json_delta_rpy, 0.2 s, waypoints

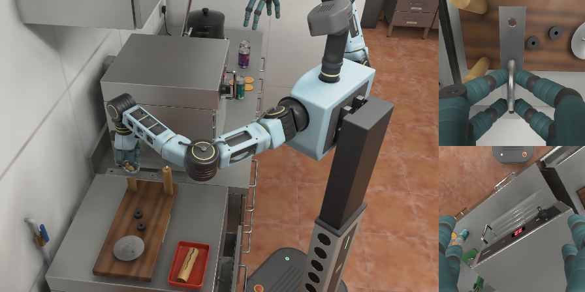R 349 -13 594, 0 0 -100, 0 100 0, 112, tips 19 -66 131, 19 66 131, -19 66 131, -19 -66 131. L 435 546 242, 1 0 -100, -58 81 0, 3, tips 18 9 130, 19 -11 130, -19 -11 130, -19 9 130. Base. Camera -480 1130 1178, 51 -58 -64, -74 -67 1

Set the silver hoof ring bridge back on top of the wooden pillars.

{"right": {"position": {"x": 0.5, "y": -0.5, "z": -0.3}, "rotation": {"roll": 0.1, "pitch": -0.1, "yaw": 0.0}}, "left": {"position": {"x": 15.0, "y": -71.7, "z": 15.6}, "rotation": {"roll": -0.1, "pitch": 0.3, "yaw": -0.1}, "grip": 0.00, "thumb": {"thumb_x": 0.0, "thumb_y": -14.4, "thumb_z": -7.1}, "index": {"index_x": 0.0, "index_y": 22.5, "index_z": -12.3}, "middle": {"middle_x": 0.0, "middle_y": 22.3, "middle_z": -12.2}, "ring": {"ring_x": 0.0, "ring_y": -20.6, "ring_z": -12.0}}, "base": {"forward": 0.4, "left": -0.1, "turn_left": 0.0}}
